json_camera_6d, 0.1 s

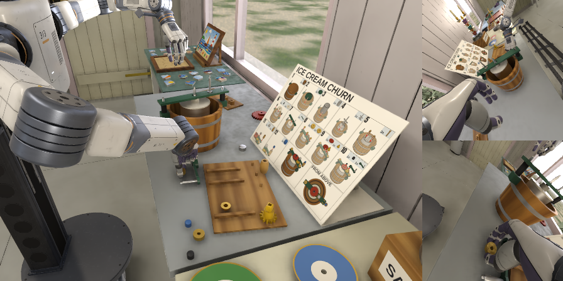R -95 95 888, 0 85 53, -5 -53 85, 20, tips 15 30 124, 24 64 125, 6 66 125, -9 40 64, -21 39 58. L -147 -321 1128, 0 85 53, -61 -42 67, 35, tips 15 -22 125, 24 -72 126, 6 -71 125, -10 -40 66, -21 -39 60. Base. Camera 1341, 0 -85 -53
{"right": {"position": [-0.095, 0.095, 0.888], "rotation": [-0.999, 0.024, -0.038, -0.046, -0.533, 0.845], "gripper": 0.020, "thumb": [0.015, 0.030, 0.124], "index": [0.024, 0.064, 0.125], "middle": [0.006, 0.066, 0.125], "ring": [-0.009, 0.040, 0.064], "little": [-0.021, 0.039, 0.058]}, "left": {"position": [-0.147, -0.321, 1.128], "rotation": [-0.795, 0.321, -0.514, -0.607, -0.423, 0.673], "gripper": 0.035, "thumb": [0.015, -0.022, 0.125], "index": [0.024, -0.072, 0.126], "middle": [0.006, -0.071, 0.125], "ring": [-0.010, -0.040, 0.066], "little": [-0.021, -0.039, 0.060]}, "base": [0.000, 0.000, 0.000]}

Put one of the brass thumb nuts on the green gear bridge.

{"right": {"position": [-0.095, 0.067, 0.873], "rotation": [-0.996, 0.046, -0.072, -0.086, -0.531, 0.843], "gripper": 0.005, "thumb": [0.016, 0.042, 0.121], "index": [0.023, 0.058, 0.124], "middle": [0.006, 0.060, 0.123], "ring": [-0.009, 0.040, 0.061], "little": [-0.020, 0.039, 0.055]}, "left": {"position": [-0.147, -0.321, 1.128], "rotation": [-0.795, 0.321, -0.514, -0.607, -0.422, 0.673], "gripper": 0.035, "thumb": [0.015, -0.022, 0.125], "index": [0.024, -0.071, 0.126], "middle": [0.006, -0.071, 0.125], "ring": [-0.010, -0.040, 0.066], "little": [-0.021, -0.039, 0.060]}, "base": [0.000, 0.000, 0.000]}
